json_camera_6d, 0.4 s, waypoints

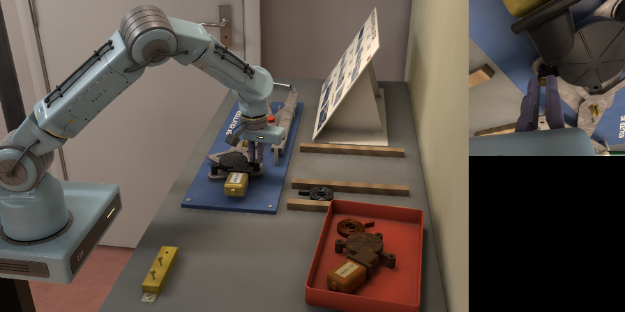R 52 2 1471, 4 89 45, -91 -15 38, 9. Base. Camera 727, -4 -89 -46
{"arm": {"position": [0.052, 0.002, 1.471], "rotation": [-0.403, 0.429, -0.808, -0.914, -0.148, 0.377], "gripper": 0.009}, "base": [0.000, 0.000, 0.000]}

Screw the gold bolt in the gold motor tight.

{"arm": {"position": [0.056, 0.001, 1.473], "rotation": [-0.970, 0.147, -0.194, -0.239, -0.432, 0.869], "gripper": 0.000}, "base": [0.000, 0.000, 0.000]}
